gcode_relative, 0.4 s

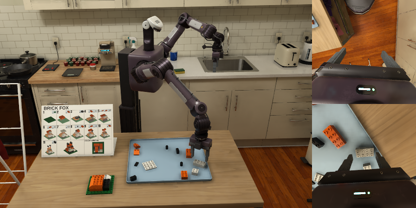R 511 -516 59, 0 0 -100, 98 -21 0, 70. L 498 118 355, 0 0 -100, 0 100 0, 110. Base. Camera 673 -1755 993, -28 85 -44, 95 30 -2

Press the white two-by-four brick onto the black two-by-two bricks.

T1 G91 G1 X1.0 Y-2.2 Z-4.9 A0.1 B-0.2 C0.0 S70.5
T2 G91 G1 X0.7 Y-0.1 Z-0.3
